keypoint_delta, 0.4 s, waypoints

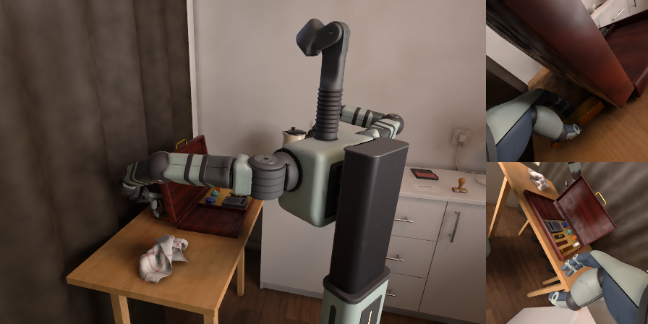R 271 472 1311, 0 100 -1, -100 0 -4, 40, tips 13 13 104, 20 66 105, 5 66 105, -8 34 55. L -320 614 1069, 21 98 0, -42 9 -90, 20, tips 13 -23 105, 20 -56 106, 5 -56 106, -8 -34 55. Base. Camera 637, 0 34 94, 100 -1 0

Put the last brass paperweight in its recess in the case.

R500500500504500500495500499t500500500i500500500m500500500r500500500 L500500500507499515492502483t502480493i498512496m500509496r500500497
